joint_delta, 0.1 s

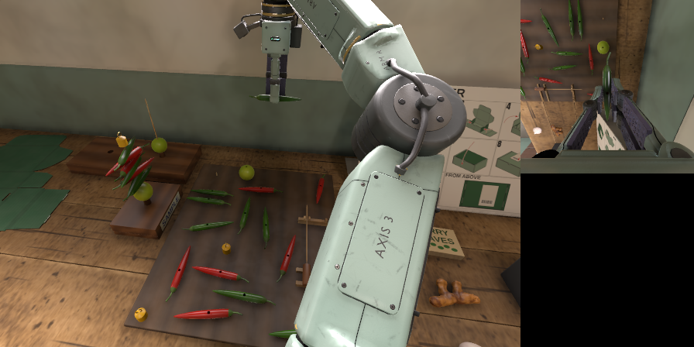R joints 27 116 -75 59 -74 116 -52, 797 60 1121, 0 0 -100, 100 1 0, 12. Torso joints 619. Base. Camera 240 12 1358, 75 11 -65, 15 -99 0

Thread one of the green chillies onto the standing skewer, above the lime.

R499500499499500500500497 B501531500
